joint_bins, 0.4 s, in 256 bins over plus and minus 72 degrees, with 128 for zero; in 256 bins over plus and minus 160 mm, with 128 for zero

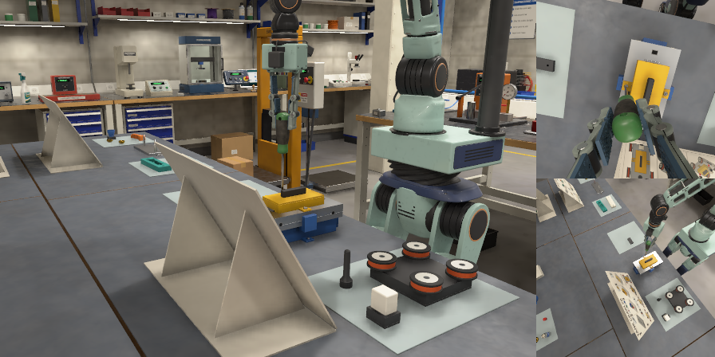R joints -15 9 -33 117 5 55 134, 404 -100 276, 0 0 -100, -44 90 0, 31. Torso joints 443. Base. Camera 1078 878 442, -52 -81 -26, -84 54 0

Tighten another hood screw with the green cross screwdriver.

134 128 134 127 127 129 70 0 128 128 128 128
